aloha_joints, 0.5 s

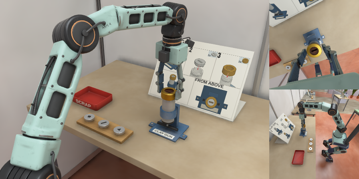R joints -29 36 -36 65 21 85 172, 595 90 187, -1 0 -100, 8 -100 0, 69. Torso joints 222. Base. Camera -74 -488 672, 58 66 -48, 75 -66 -2
[-0.513, 0.637, -0.634, 1.139, 0.363, 1.480, 3.000, 0.50, 0.222, 0.000, 0.000, 0.000]

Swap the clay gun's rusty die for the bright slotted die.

[-0.514, 0.637, -0.634, 1.139, 0.362, 1.479, 3.000, 0.19, 0.222, 0.000, 0.000, 0.000]
